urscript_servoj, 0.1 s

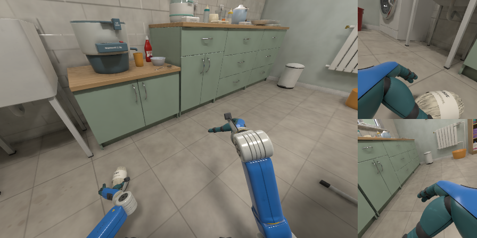R joints 21 14 -7 137 -8 -94 91, 570 -181 486, 71 46 -53, 54 -84 0, 96, tips 15 -12 123, 21 106 124, 4 106 125. L joints 0 22 -24 88 -44 -74 161, 526 367 97, 79 18 -58, 22 -97 0, 96, tips 15 12 123, 21 -105 125, 4 -106 125. Torso joints 10. Base. Head 0 34. Camera 140 0 818, 82 0 -57, 0 -100 0
servoj([0.3689, 0.2432, -0.1226, 2.3838, -0.1322, -1.6463, 1.5850]) # right
rq_move(0) # right
set_thumb([0.015, -0.012, 0.123]) # right
set_index([0.021, 0.106, 0.124]) # right
set_middle([0.004, 0.106, 0.125]) # right
servoj([-0.0037, 0.3836, -0.4236, 1.5361, -0.7667, -1.2937, 2.8106]) # left
rq_move(0) # left
set_thumb([0.015, 0.012, 0.123]) # left
set_index([0.021, -0.105, 0.125]) # left
set_middle([0.004, -0.106, 0.125]) # left
set_torso([0.010])
set_base([0.000, 0.000, 0.0000])
set_head([-0.0009, 0.6019])

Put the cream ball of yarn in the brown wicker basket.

set_middle([0.004, 0.107, 0.125]) # right
servoj([0.0856, 0.3563, -0.4129, 1.3519, -0.7727, -1.2040, 2.8539]) # left
set_index([0.021, -0.106, 0.124]) # left
set_base([0.000, 0.000, -0.0002])
